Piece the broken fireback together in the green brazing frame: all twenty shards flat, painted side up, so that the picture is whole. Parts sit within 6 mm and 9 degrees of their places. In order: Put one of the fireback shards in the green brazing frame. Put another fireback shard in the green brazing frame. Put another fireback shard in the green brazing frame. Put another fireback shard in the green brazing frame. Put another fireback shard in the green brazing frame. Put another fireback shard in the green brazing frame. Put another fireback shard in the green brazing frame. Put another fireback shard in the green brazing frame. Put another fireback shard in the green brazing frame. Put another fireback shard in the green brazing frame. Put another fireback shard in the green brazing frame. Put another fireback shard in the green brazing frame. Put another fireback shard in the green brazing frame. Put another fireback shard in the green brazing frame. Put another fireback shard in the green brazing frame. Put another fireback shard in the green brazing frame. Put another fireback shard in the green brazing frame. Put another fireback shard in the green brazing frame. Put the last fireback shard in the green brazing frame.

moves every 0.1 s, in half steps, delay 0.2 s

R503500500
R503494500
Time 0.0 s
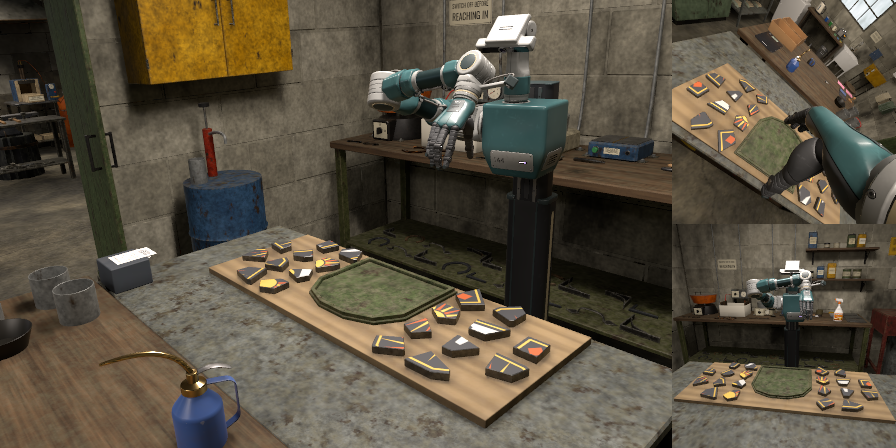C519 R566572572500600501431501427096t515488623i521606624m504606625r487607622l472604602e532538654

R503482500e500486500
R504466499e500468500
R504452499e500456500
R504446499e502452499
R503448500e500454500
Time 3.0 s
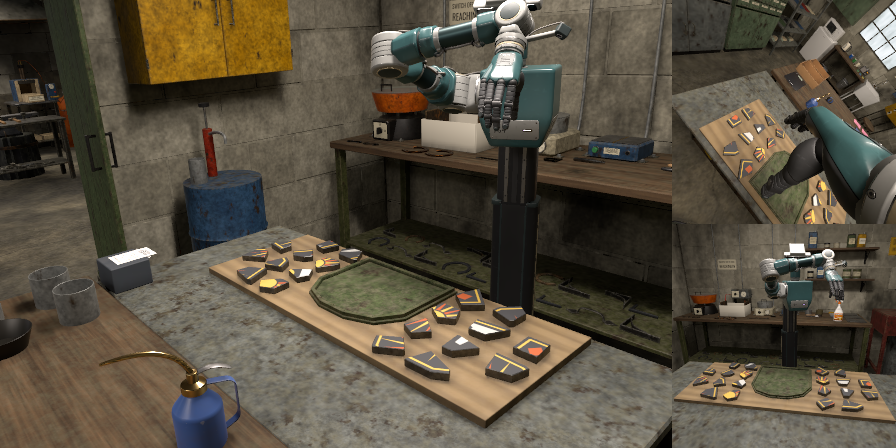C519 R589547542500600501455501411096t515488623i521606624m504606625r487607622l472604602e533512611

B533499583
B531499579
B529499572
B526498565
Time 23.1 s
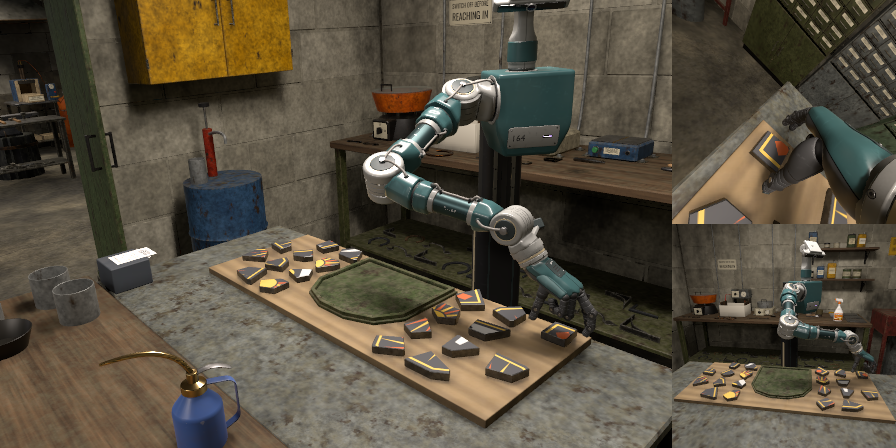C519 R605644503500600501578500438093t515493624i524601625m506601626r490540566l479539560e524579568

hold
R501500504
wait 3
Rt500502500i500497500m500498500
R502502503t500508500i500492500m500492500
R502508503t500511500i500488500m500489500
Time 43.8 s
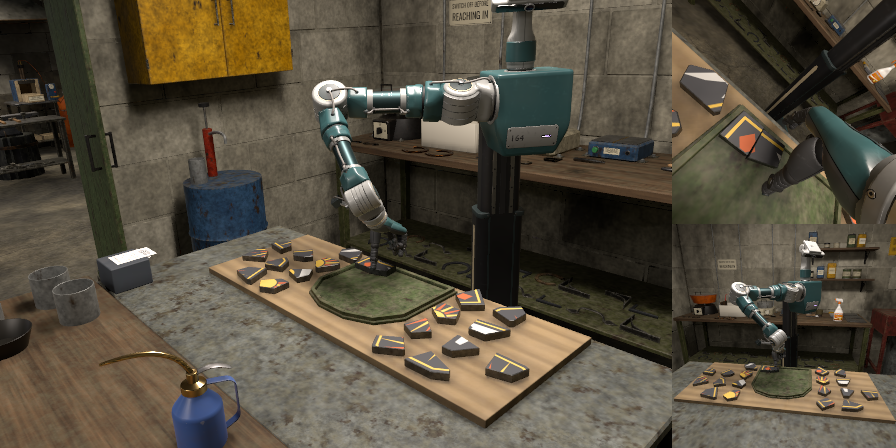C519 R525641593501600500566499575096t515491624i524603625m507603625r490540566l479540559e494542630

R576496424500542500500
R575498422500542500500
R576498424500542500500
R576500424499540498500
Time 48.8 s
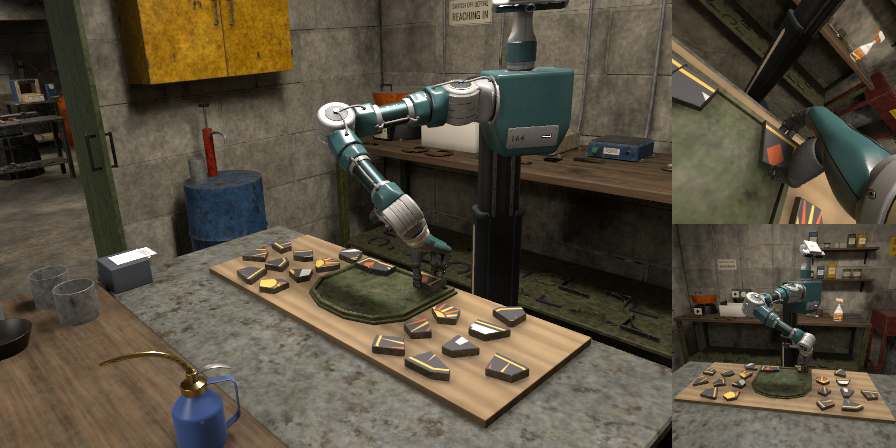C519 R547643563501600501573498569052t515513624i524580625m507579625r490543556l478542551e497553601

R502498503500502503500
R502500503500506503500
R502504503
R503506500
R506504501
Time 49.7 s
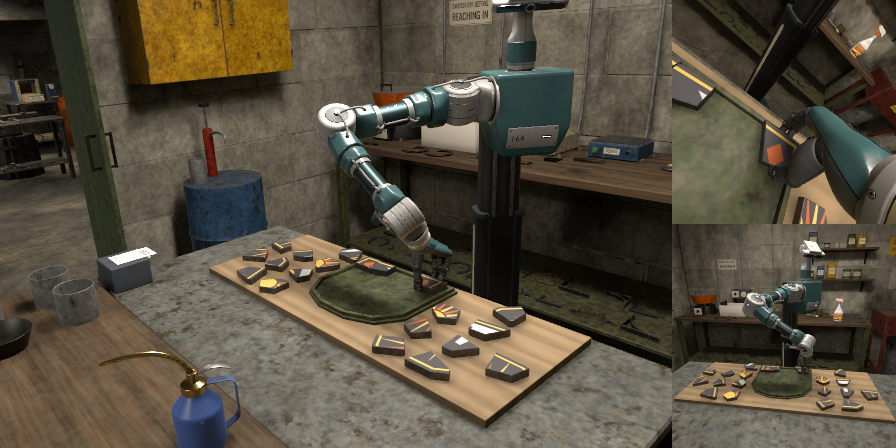C519 R548645563500600501574499567052t515513624i524580625m507579625r490543556l478542551e497553600

R503498500t503530494i498485498m499486497
Rt500510499i499495500m500495499
Rt499500500i500501500m500501500
Rt499499500m500501500
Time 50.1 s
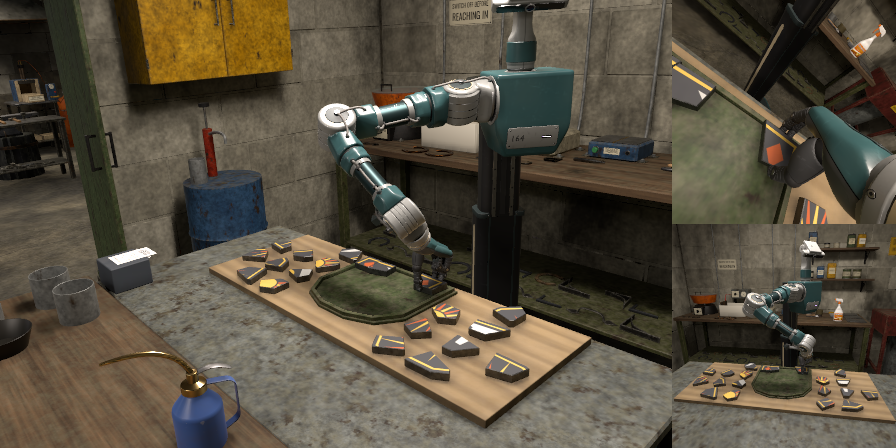C519 R548645564500600501574499567052t516513624i524580625m507579625r490543556l478542551e497554600

Rt500499500i500502500m500502500
Rt500498500i500502500m500502500
Rt500494500i500506500m500506500r500499501l500499501
Rt500490500i500510500m500510500r500499502
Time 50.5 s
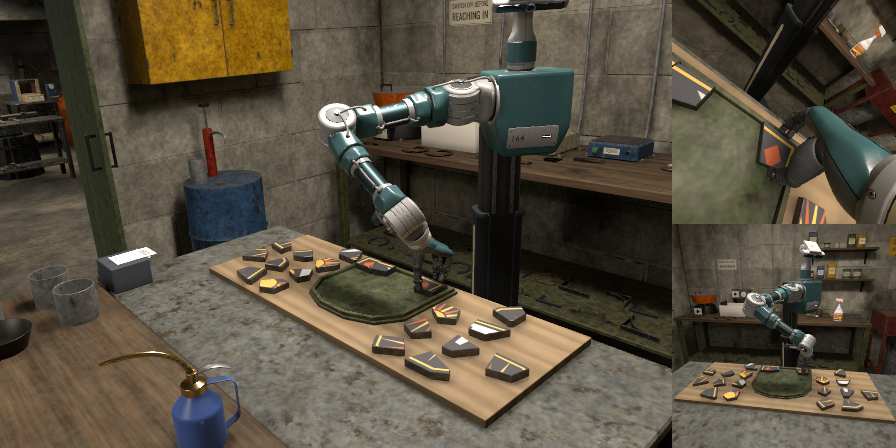C519 R548645563500600501574499567057t515510625i524582626m507581626r490543556l478542551e497553600

R501498502t500488500i500514500m500514500r500498506l500499504
Rt500487500i500514500m500517500r500499504l500499503
Ri500508500m500511500r500497504l501499506
Ri500504499r500498503
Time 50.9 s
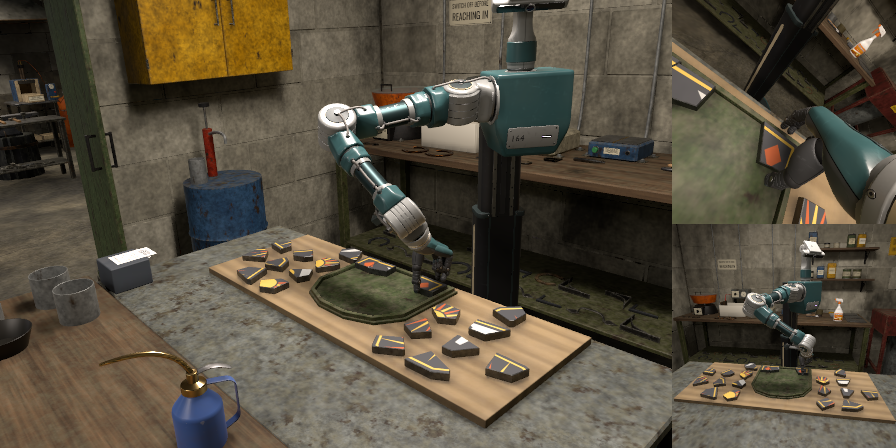C519 R548645563500600501574499567076t515501625i524592626m507591626r490541558l478541552e497554600

Ri500501500r500499503l501499504
R502494503r500500502l500500502
R502484499r500500502
R502466482r500501501l500500501
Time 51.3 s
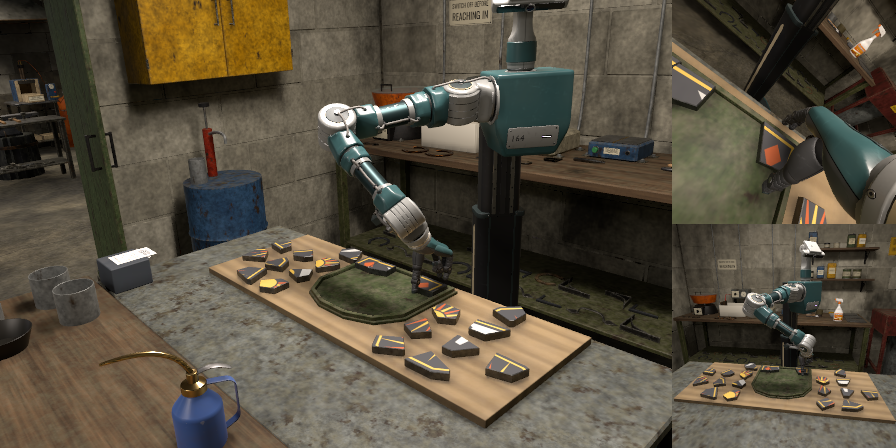C519 R548645563500600501574499567095t515492624i524602625m507602626r490539564l479539558e497553600

R504454458500504500500r500501501
R507460427500506500500r500501501
R509476405500510500500
R508490394498510501500
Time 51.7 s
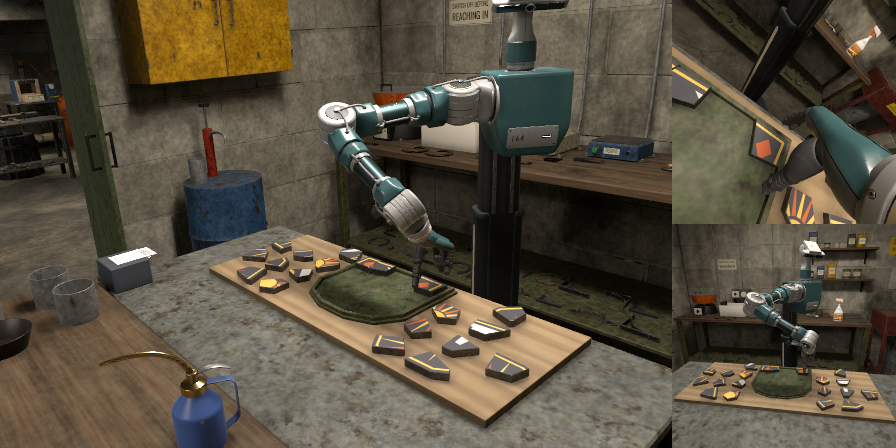C519 R548640560500600501575499566095t515492624i524602626m507602626r490540565l478539559e497553600

R508496394498512501500
R509498395500510500500e540512422
R509498395500510500500e546510420
R508498394498510501500
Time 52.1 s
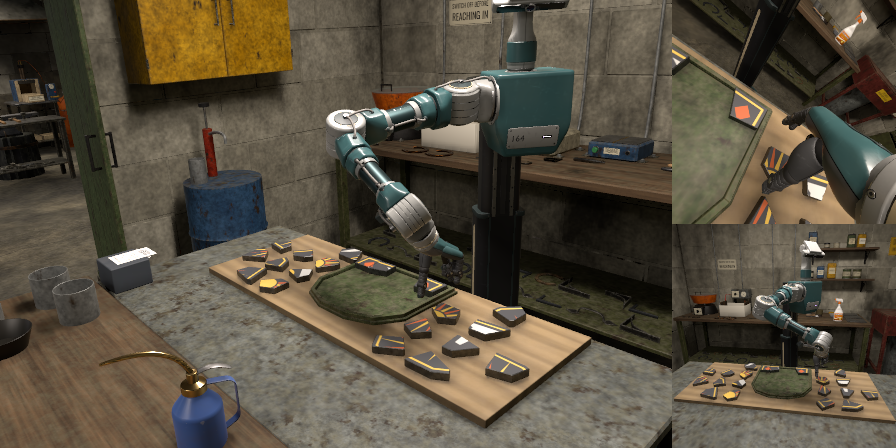C519 R549637537500600501580499560095t515492624i524602626m507602626r490540566l479539560e502556587

R506498395498512501500
R507502397498512501500
R509506398498510501500
R508516408498510501500e584524425
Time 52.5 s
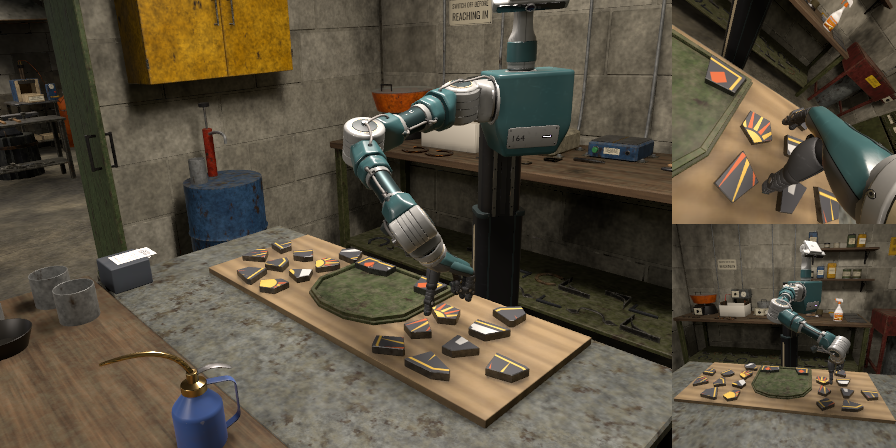C519 R550637517500600501583499555095t515492624i524602626m507602626r490540566l479539560e512558571

R506522425498508501500
R504526453498506501500
R502524479
R500514497498502501500
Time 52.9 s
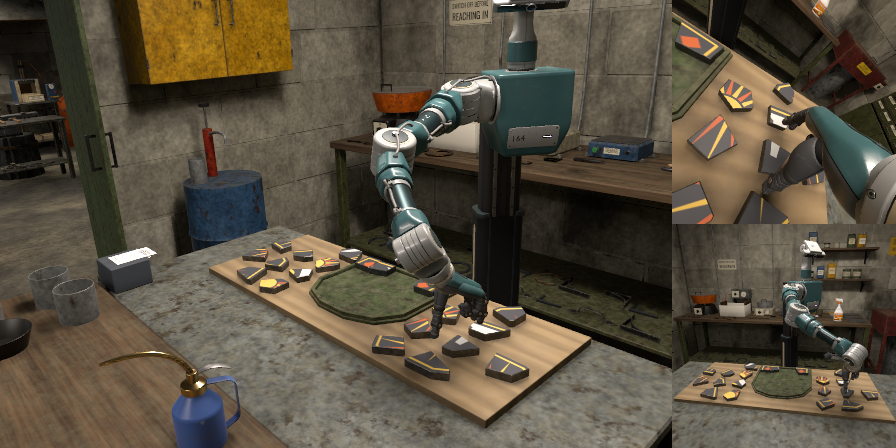C519 R551640497500600501587499549095t515492624i524602626m507602626r490540566l479539560e528563557

hold
hold
hold
hold
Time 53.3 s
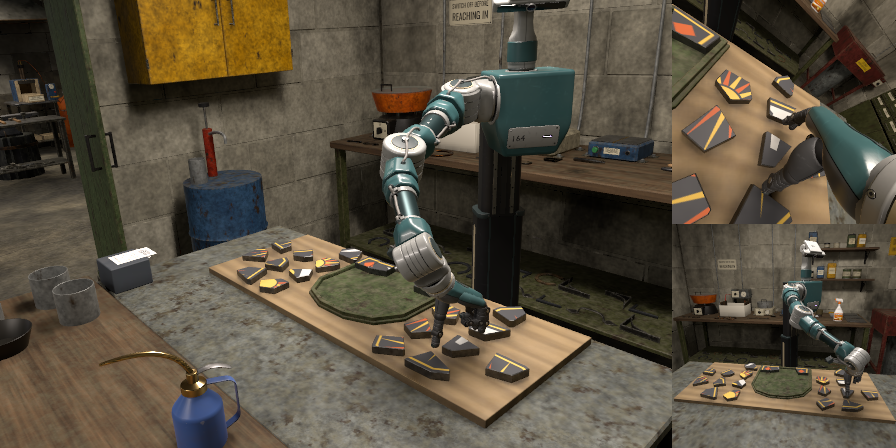C519 R551643495500600501588499548095t515492624i524602626m507602626r490540566l479539560e533566554

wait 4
R503510505t500505500i500497500m500496500
R503524505t500511500i500491500m500490500
R503532505500502500500t500511500i500490500m500489500
R502530503t500510499i500491499m500489499
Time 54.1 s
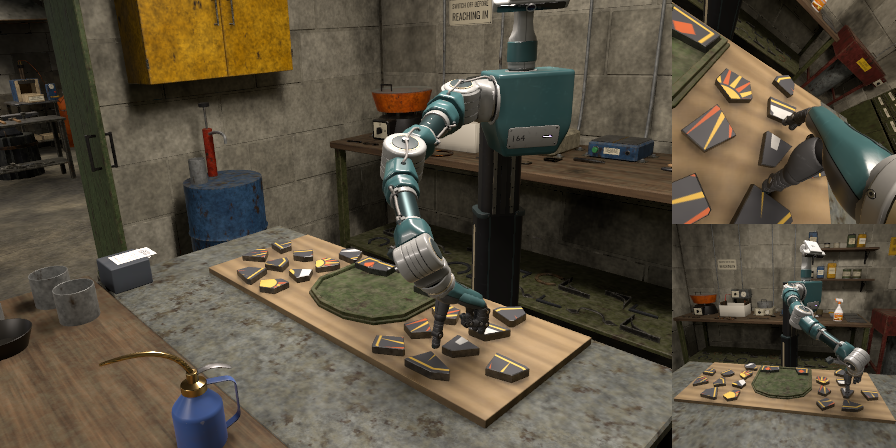C519 R551644495500600501588500548089t515495625i524599626m507600626r490540566l479539560e533566554

R502518503t500511500i500490500m500488500
R503506505t500513500i500490500m500488500
Rt500512500i500488500m500488500
Rt500510500i500489500m500488500
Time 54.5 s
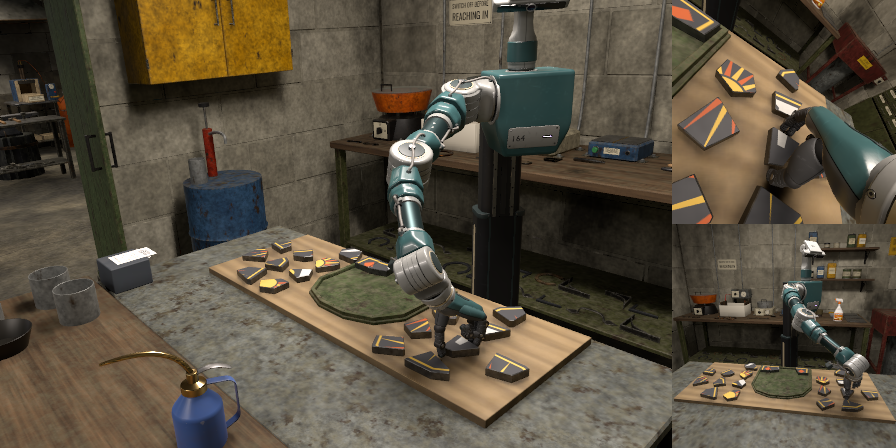C519 R551650495500600501588500547061t515509624i524586626m507585625r490540566l479539560e536570553

Rt500497500i500488500m500500499
Rt501512498i499495499m499494498r500500499l500500499
Rt502528494i498491498m499489496r500500497l501500497
Rt504541489i498487496m499483495
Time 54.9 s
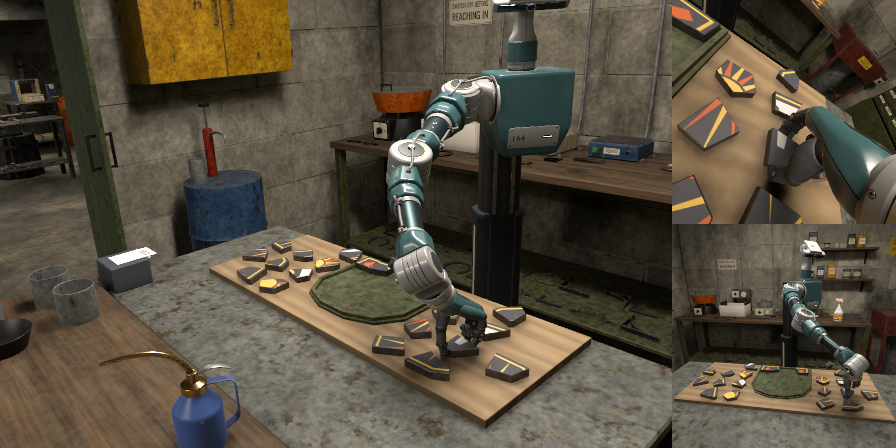C519 R551649495500600501588500547052t515511625i525577626m507578626r490540566l479539560e536570554

Rt503537490i498484497r500500497
Rt503538489i499480496m500480494r500500497l501500498
Rl500500498
Rr500500497l500500498
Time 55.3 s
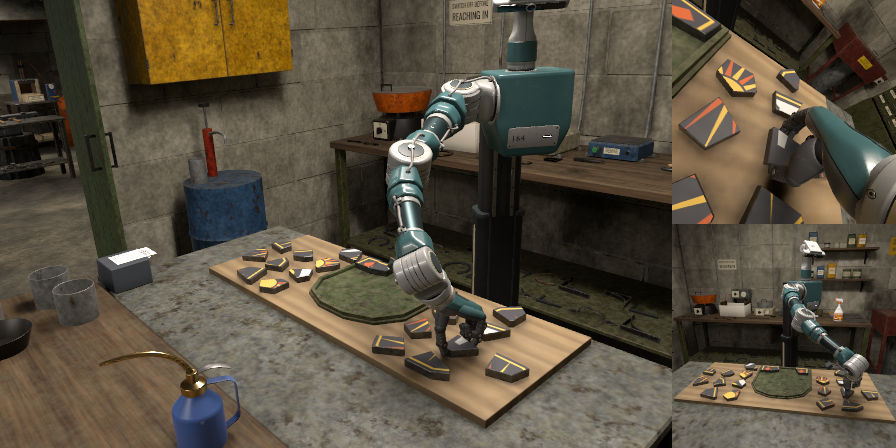C519 R551650495500600501588500547048t516515624i523578625m506578625r490540562l479539557e536570554

Rt502538489i498481496r500500497l500500498
R502490503
R501482504r500501498l500501498
R500460507
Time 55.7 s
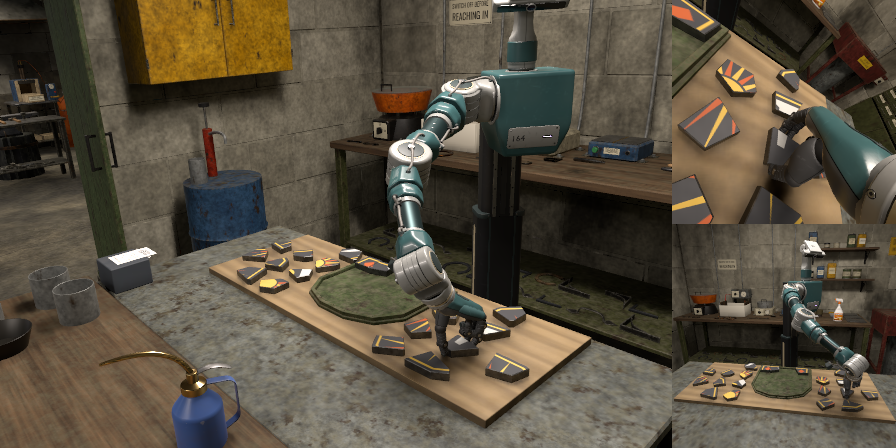C519 R551650495500600501588500547048t515515624i524578625m507578625r491540559l479539554e536570554

R496444518498504501500
R482438544498514501500r499501499l500501499e414454551
R470450575500526500500e393454581
R463468593502536499500e394464600
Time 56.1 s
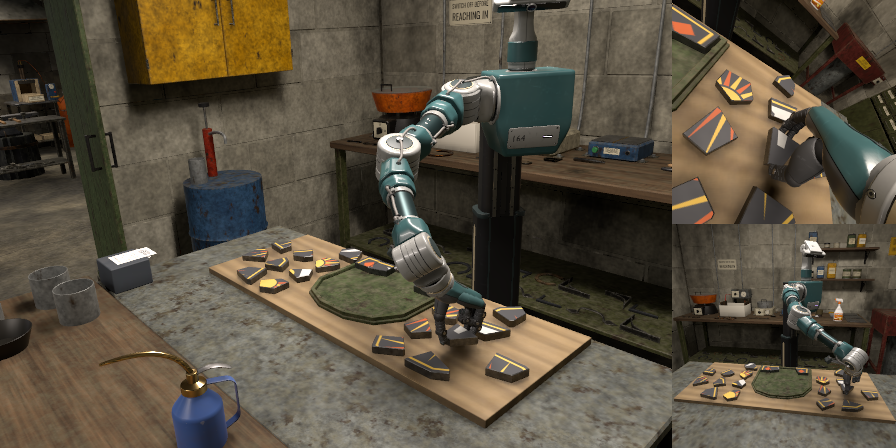C519 R550642497499600500589501545048t515515624i524578625m507578625r491541558l479540552e530566556

R464484594502540499500r500501499l500501499e411476603
R464494592502540499500e424480608
R463498590500540500500e436478607
R463498593500540500500e444474608
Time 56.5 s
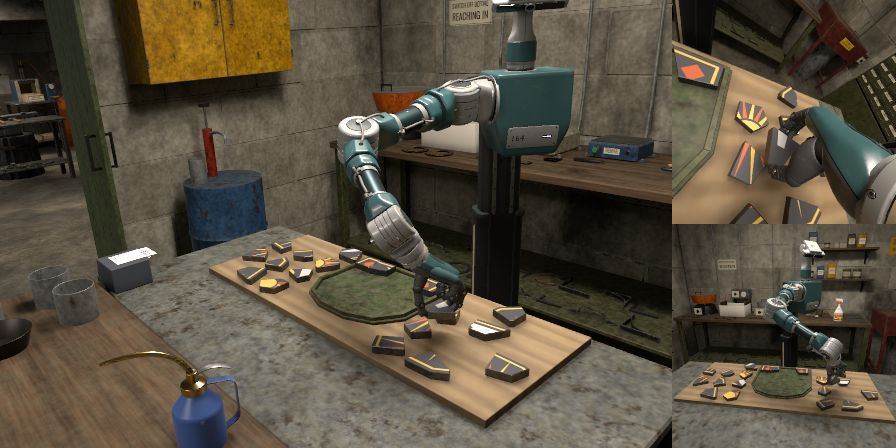C519 R544637512499600501597500526048t515515624i524578625m507578625r490542557l478541552e509558575

R463496593499540498500
R464496592500540497500
R463498590502540499500
R464498592500538500500
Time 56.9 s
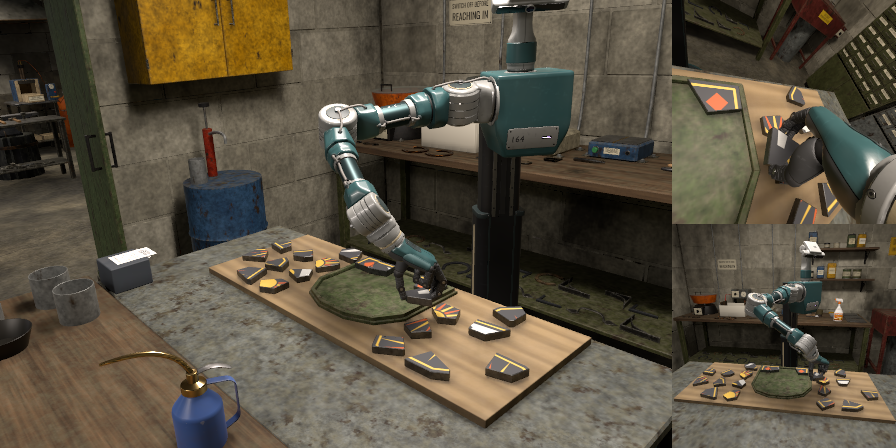C519 R536637532500600500600500495048t515515624i524578625m507578625r490542556l478542551e498553597

R463498593500538500500
R463496593500540500500
R464498592502540499500
R464498592502538499500
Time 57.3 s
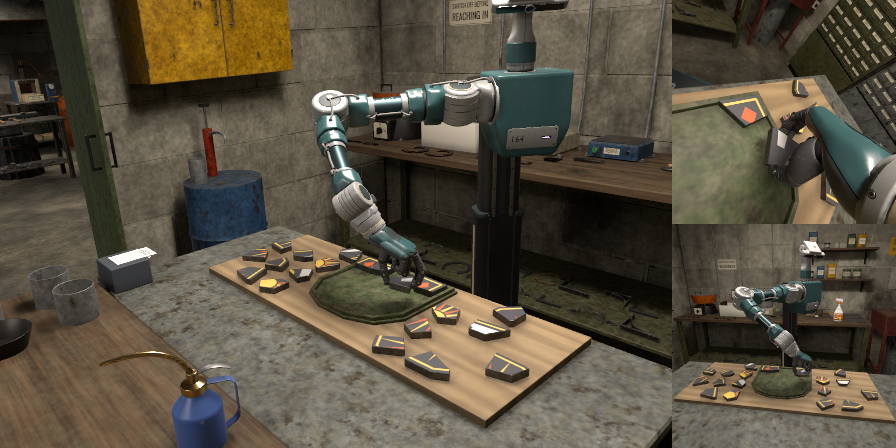C519 R528637550500600501595500468048t515515624i524578625m507578625r490542556l478542551e493547619

R464500592500538500500
R463500593500538500500
R464502592500538500500
R467506582500536500500
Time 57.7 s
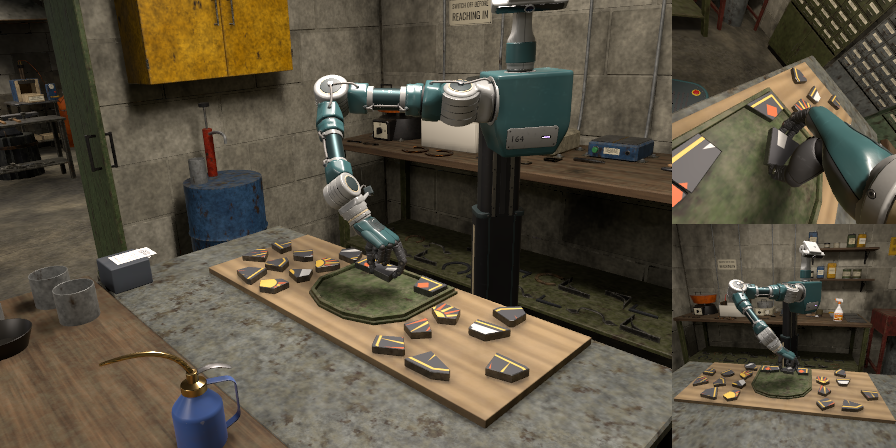C519 R521637568501600501582500443048t515515624i524578625m507578625r490542556l478542551e495539639

R474512570500532500500
R484514546500522500500
R491516526500514500500
hold
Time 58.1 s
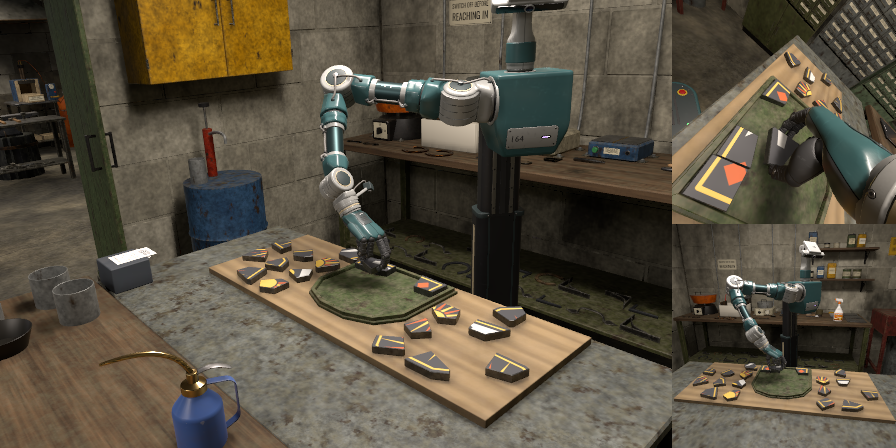C519 R515639584501600500566499425048t515515624i524578625m507578625r490542556l478542551e500533655

R500502503
hold
hold
hold
R503498498
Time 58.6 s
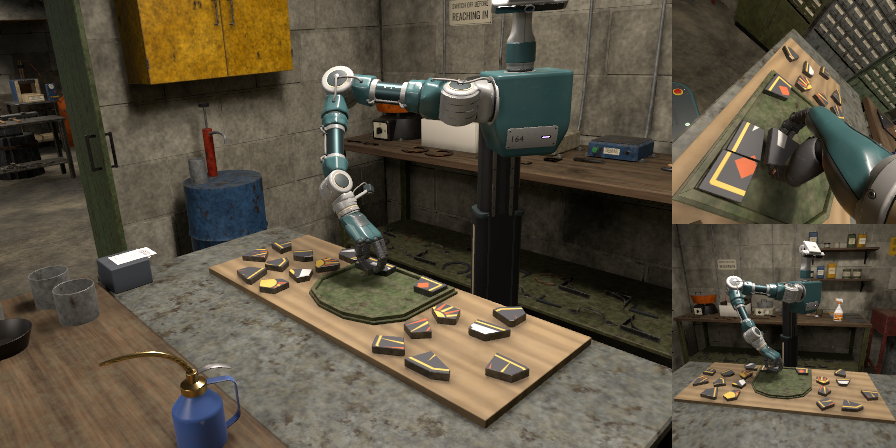C519 R514641586502600500563499423048t515515624i524578625m507578625r490542556l478542551e501534657

R502498496
R502498496
hold
hold
hold
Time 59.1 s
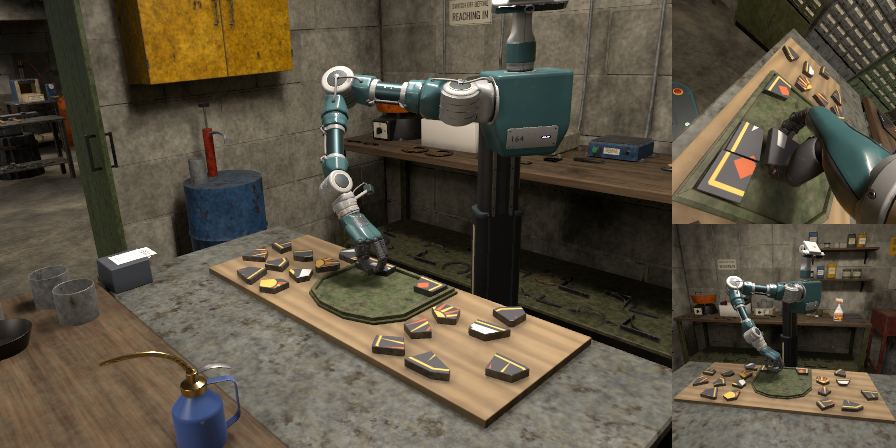C519 R514641585502600500563499423048t515515624i524578625m507578625r490542556l478542551e501534657

R503500500500502500500
R503502500
R503506500500502500500
R503508500498502501500
R503508500
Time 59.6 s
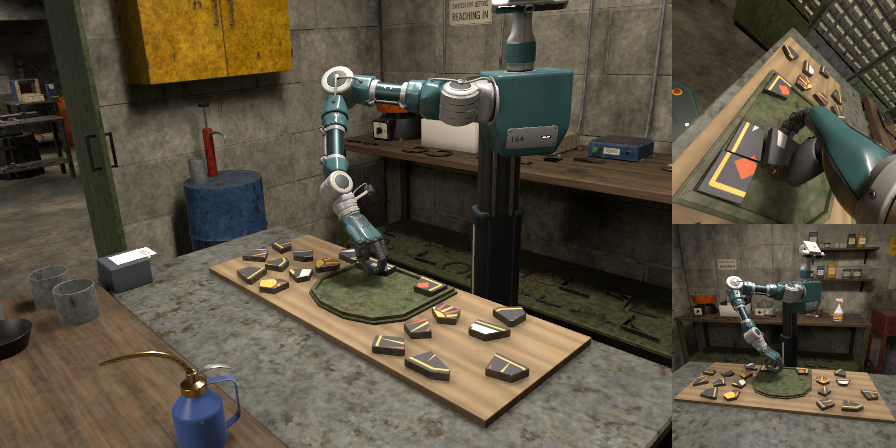C519 R514642585502600500563499422048t515515624i524578625m507578625r490542556l478542551e501534657

R503508500
R503508500
R503508500
R504508502
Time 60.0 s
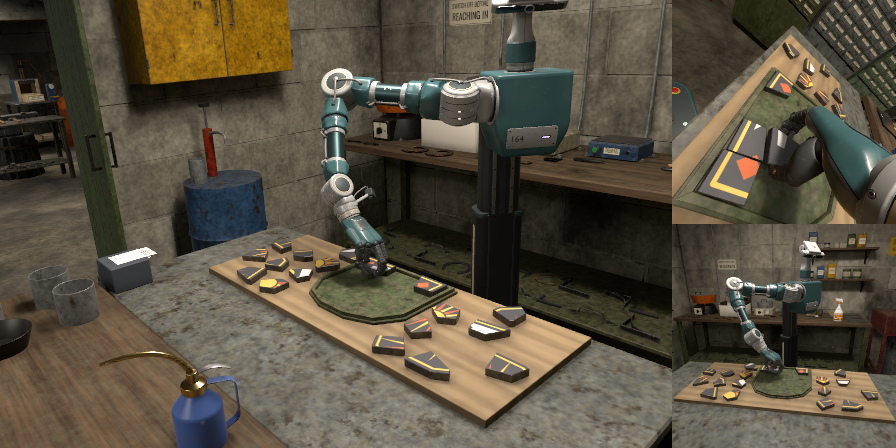C519 R514644585501600500562499422048t515515624i524578625m507578625r490542556l478542551e501536657

R504508502
R504508502
R503506500
R503504500
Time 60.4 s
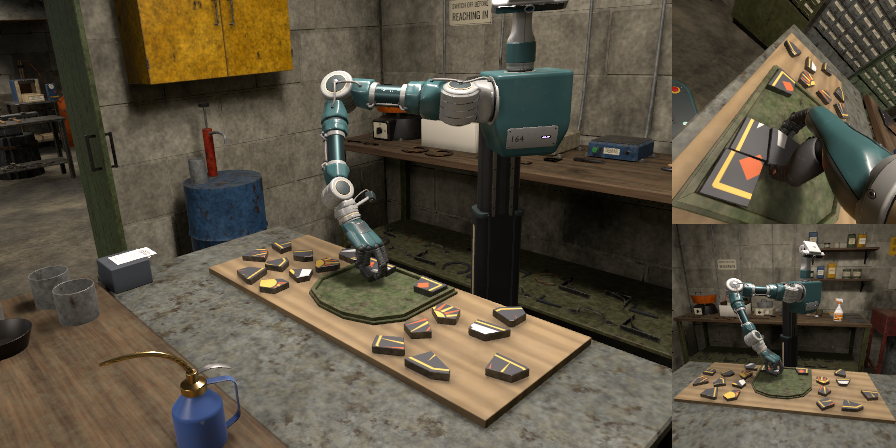C519 R514646586501600500562499422048t514515624i524578625m507578625r490542556l478542551e500537656

hold
hold
Rt504538489r500501500
hold
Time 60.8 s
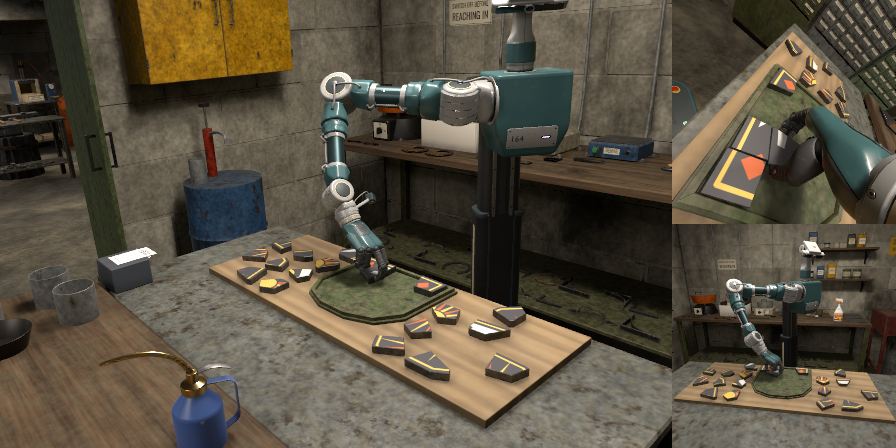C519 R514647586501600500562499422048t515515624i524578625m507578625r490543556l478542551e500538656

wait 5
R504500502t502520497i499490499m500490498
Rt501500500i500499500m500499500
R503498500t500499500i500501500m500501500
Rt500499500i500502500m500501500
Rt500499500i500502500m500502500
Rt500498500i500503500m500502500
Rt501492500i500508500m500509500r500499502l501498502
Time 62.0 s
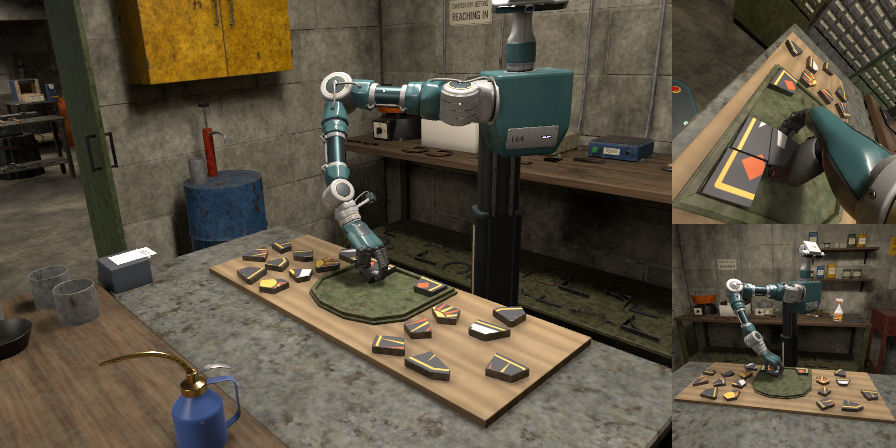C519 R515647586501600500562499422053t514512624i524580625m507580625r490543556l478542551e500538656

Rt501488500i500513500m500513500r500498506l500499503
Rt501486500i500516500m500517500r500499505l501498506
Rt500485499i499513500m500517500r500499503l500500504
Rt500487499i499509500m500513500r500500502l500499502
Ri499506499r500500502l500500502
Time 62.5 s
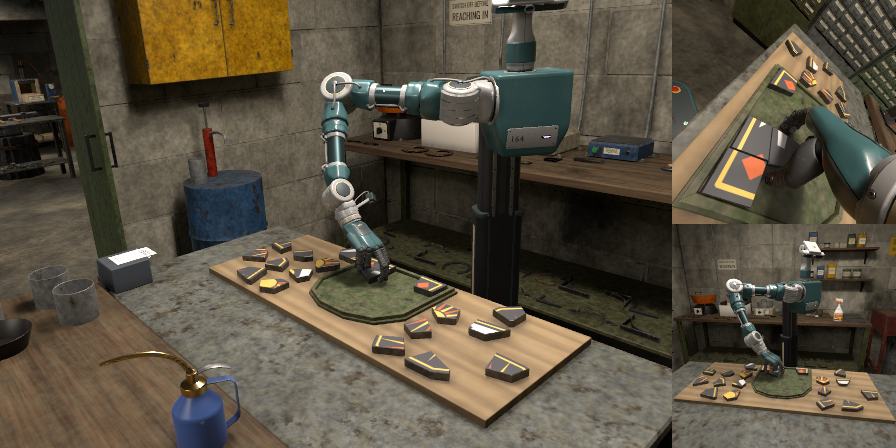C519 R515647586501600500562499422073t515503625i524591626m507591625r490541560l478541553e500538656

Ri500505499r500500502
Rr500500502
R503496500r500500502l500500501
R503492500
R502478503r500500502
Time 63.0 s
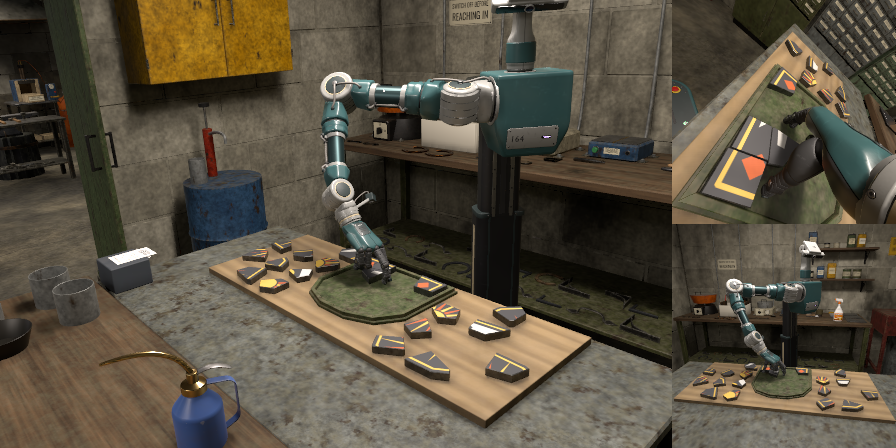C519 R515647586501600500562499422096t515488623i523605625m507606625r490541564l478540558e500538656

R500460507500498500500r500499501l501499501
R493452525500490500500
R484460553500478500500e521480537
R476474573502468499500e523488543
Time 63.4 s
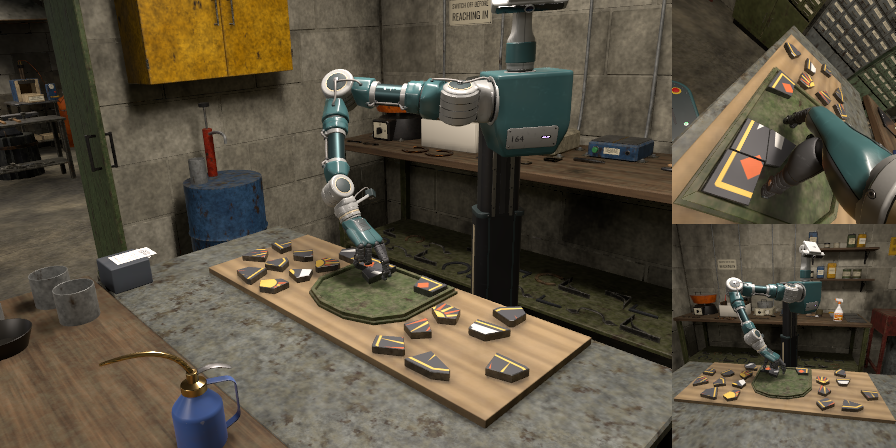C519 R514643587501600500562499422096t515488623i523604625m507606625r490541566l478540559e501535658

R474486580502464499500e520498535
R474494580501462502500
R475498582501462502500
R475502582503462500500
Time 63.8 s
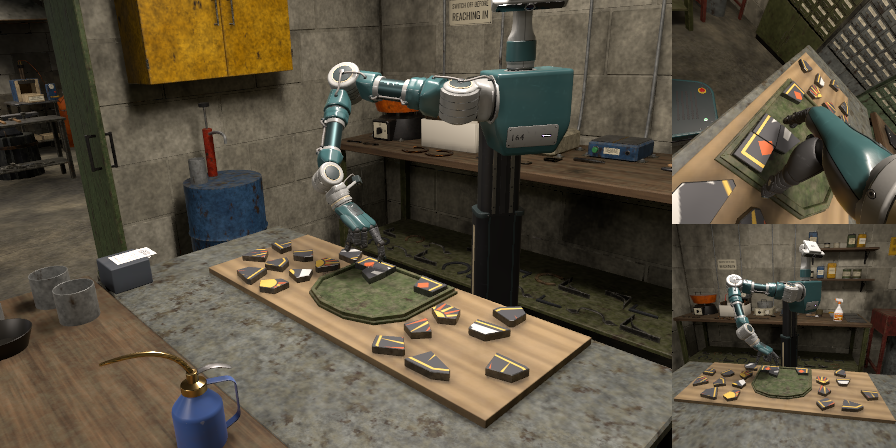C519 R511637597502600500574499433096t515488623i523604625m507606625r490540566l479539560e506532666

R475508582502464499500
R476512576502466499500
R480518566500470500500
R486522546501474502500
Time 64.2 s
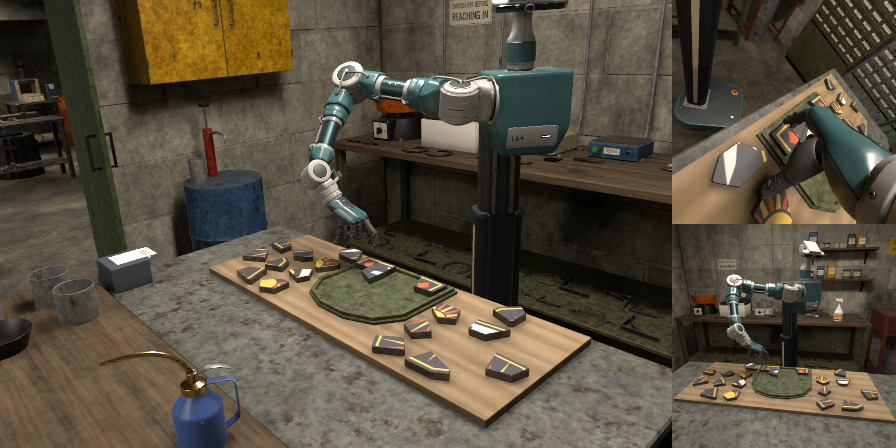C519 R506637614501600500589499454096t515488623i523604625m507606625r490540566l479539560e509532671

R493522525503482500500
R497516507503490500500
hold
hold
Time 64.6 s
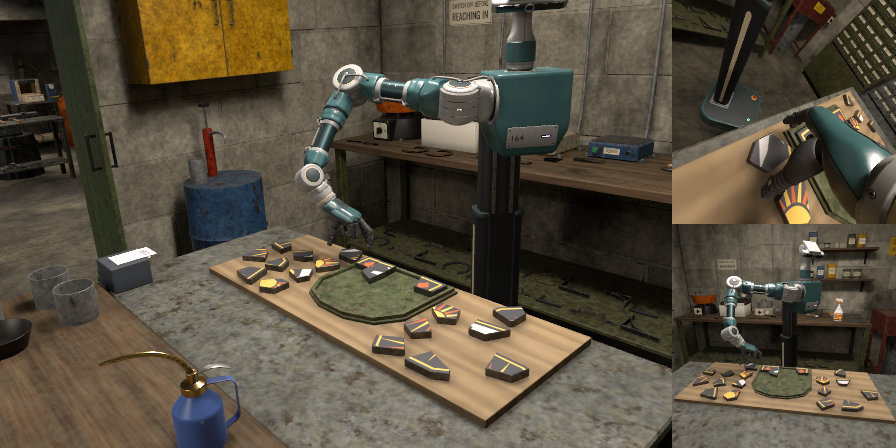C519 R502641626501600499596499473096t515488623i523604625m507606625r490540566l479539560e509534672

hold
hold
hold
hold
R502500496
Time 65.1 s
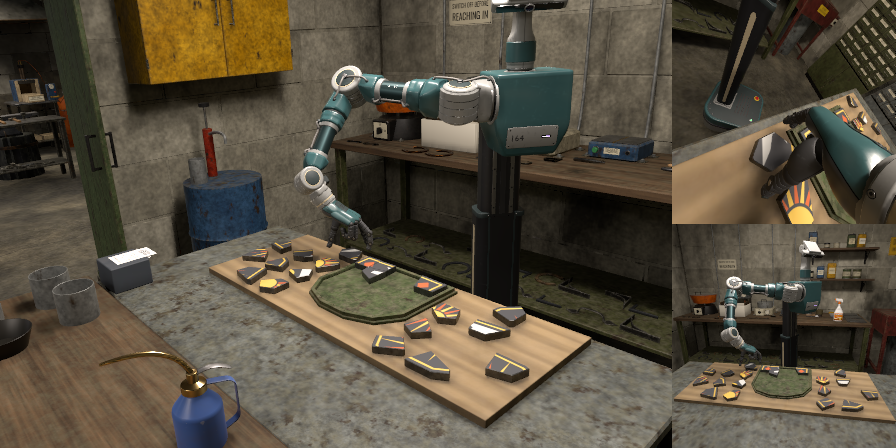C519 R501643626501600500597499475096t515488623i523604625m507606625r490540566l479539560e509535671

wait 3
R500510497t500505502i500494501m500495500
R500524497t500511502i500489501m500489500
R502532496t500511501i500490500m500488500
R503530498t500512500m500488500
R503518498t500510500i500494499m500488500
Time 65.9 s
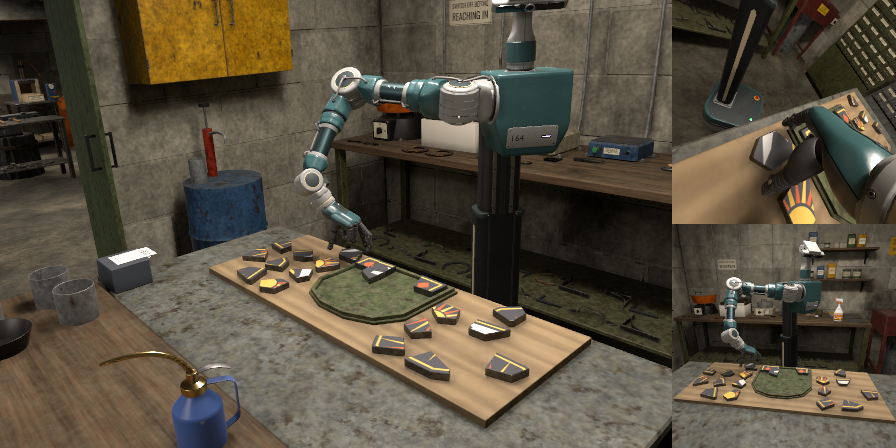C519 R501645626501600500597499475092t515493624i523598627m507601625r490540566l479539560e508537670

R502506499t500511500i500489500m500488500
Rt500512500i500489500m500488500
Rt500510500i500494500m500499500
Rt500505500i500499500m500498499
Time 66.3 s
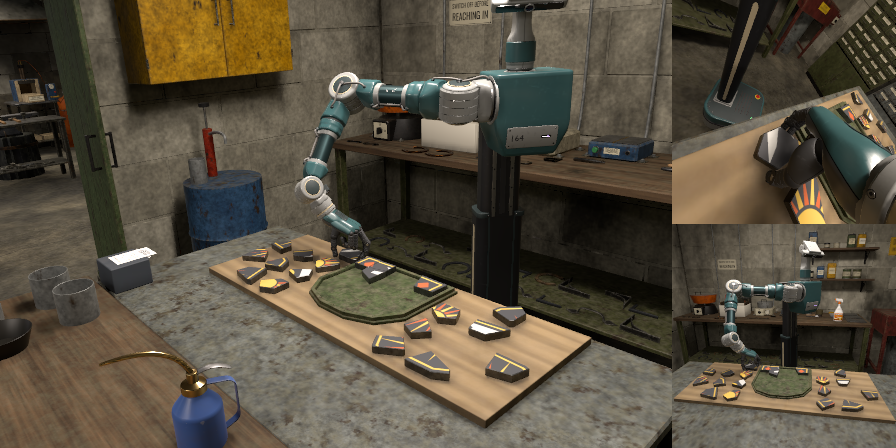C519 R501649626501600500597499475065t515507625i523587626m507586626r490540566l479539560e507539669

Rt501520498i500492500m499491498r500501498l500501498
Rt502533494i499484499m499483496r500500497l500500497
Rt503536492i499481498m499481496l501500497
Rt503537491i499479497m500479495r500500497l501500497
Rt503537491r500500497
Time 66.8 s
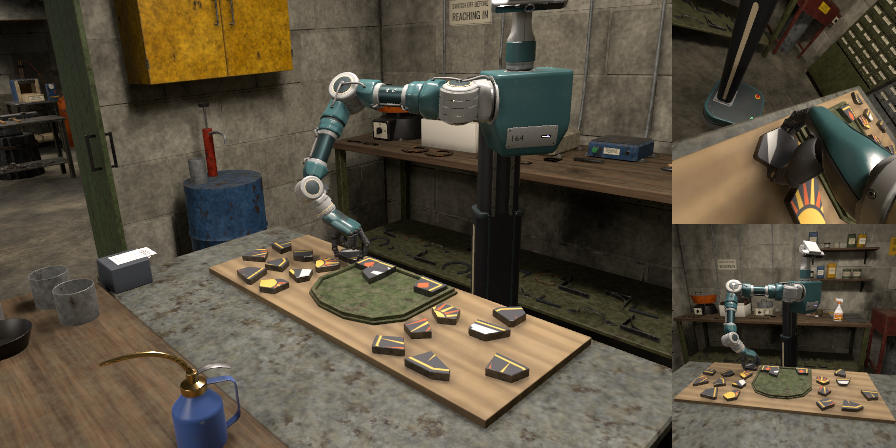C519 R501649626501600500597499475059t515511625i524585626m506584625r490540564l479539557e507539669

Rl500500498
R502496499i498480497r500500497l500500498
R502488499
R505470494500496500500t503538491r500501497l500501498
R512446486500490500500e503464498
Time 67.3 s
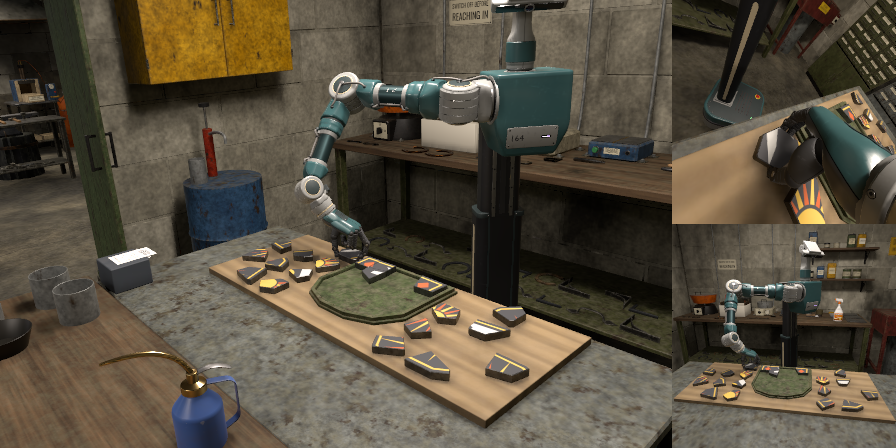C519 R501649626501600500597499475058t515510625i524584626m507583625r491540560l479539554e507539669

R522434469500474500500e494462482
R533446447500452500500r499501498l500501499e479476461
R541468429500434500500
R544486424500428500500
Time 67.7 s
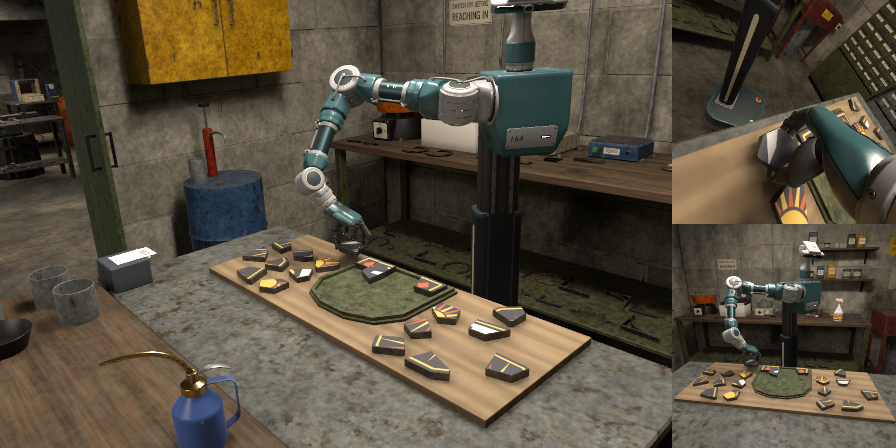C519 R503641624501600500599499483058t515510625i524584625m507583625r491541558l479540552e507533668

R546494426500428500500
R547496428500430500500r500502499l500501499
R547496428500430500500
R547496428500430500500
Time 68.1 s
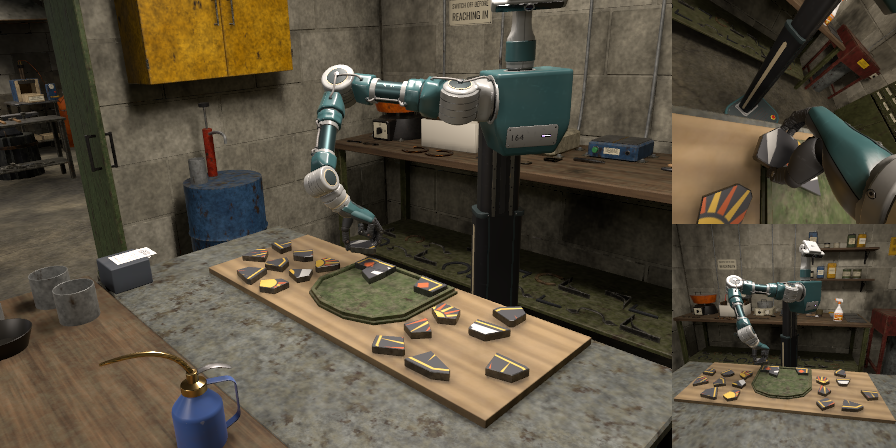C519 R510637610501600500595499530058t515510625i524584625m507583625r490542556l478541551e500533655

R546496426500430500500
R547496428500430500500
R545498429500430500500
R546498430500430500500
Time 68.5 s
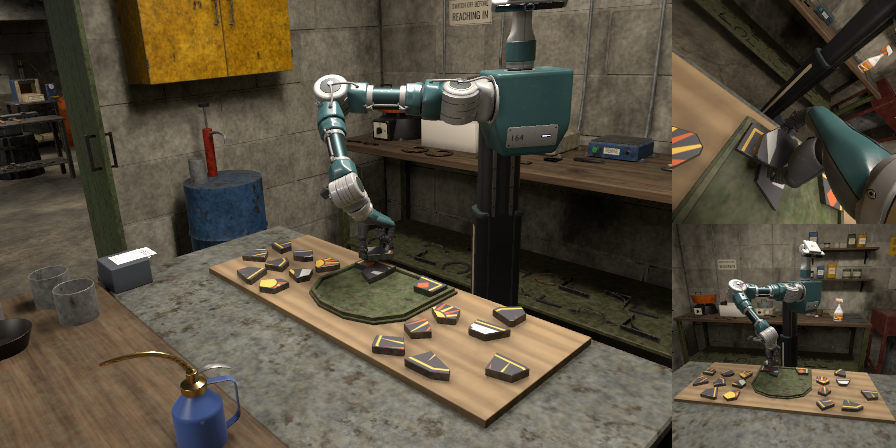C519 R518637597501600500574499567058t515510625i524584625m507583625r490543556l478542551e495539637

R546500430500430500500
R546502433500430500500
R540506439500438500500
R534508451500448500500
